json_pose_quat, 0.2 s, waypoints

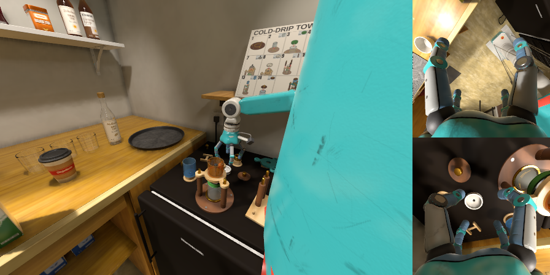R 310 -560 117, 0 0 -100, 85 52 0, 76, tips 0 -45 123, 45 0 123, 0 45 123, -45 0 123. L 477 103 428, 0 0 -100, 0 -100 0, 126, tips 0 73 123, 73 0 123, 0 -73 123, -73 0 123. Base. Head -58 25. Camera 125 -78 445, 48 -77 -42, -85 -53 0
{"right": {"position": [0.310, -0.560, 0.117], "rotation": [0.001, -0.490, -0.871, 0.000], "gripper": 0.076, "thumb": [0.000, -0.045, 0.123], "index": [0.045, 0.000, 0.123], "middle": [0.000, 0.045, 0.123], "ring": [-0.045, 0.000, 0.123]}, "left": {"position": [0.477, 0.103, 0.428], "rotation": [0.000, 1.000, 0.000, 0.000], "gripper": 0.126, "thumb": [0.000, 0.073, 0.123], "index": [0.073, 0.000, 0.123], "middle": [0.000, -0.073, 0.123], "ring": [-0.073, 0.000, 0.123]}, "base": [0.000, 0.000, 0.000], "head": [-1.010, 0.436]}

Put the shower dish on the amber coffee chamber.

{"right": {"position": [0.330, -0.590, 0.058], "rotation": [-0.004, -0.491, -0.871, 0.002], "gripper": 0.077}, "left": {"position": [0.478, 0.103, 0.428]}}
